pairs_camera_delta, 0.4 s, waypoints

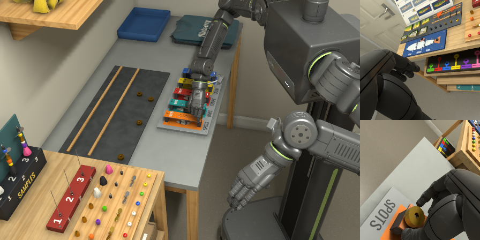R 80 -16 1626, 2 73 68, -24 66 -71, 22, tips 13 15 104, 13 63 105, 5 37 62, -9 34 55, -18 33 49. L 162 171 936, 2 74 67, 91 -29 29, 81, tips 13 10 103, 18 -89 104, 3 -90 105, -11 -90 102, -24 -88 86. Base. Camera 1963, -2 -74 -67

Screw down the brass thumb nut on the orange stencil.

R: position x=+1 y=-1 z=-2 rotation rx=-2.1 ry=-35.3 rz=-32.2 grip=-8 thumb thumb_x=+0 thumb_y=+6 thumb_z=+0 index index_x=+0 index_y=-6 index_z=+0 middle middle_x=+0 middle_y=+0 middle_z=+0 ring ring_x=+0 ring_y=+0 ring_z=+0 little little_x=+0 little_y=+0 little_z=+1 | L: position x=+0 y=+0 z=+0 | base forward=+0 left=+0 turn_left=+0.0
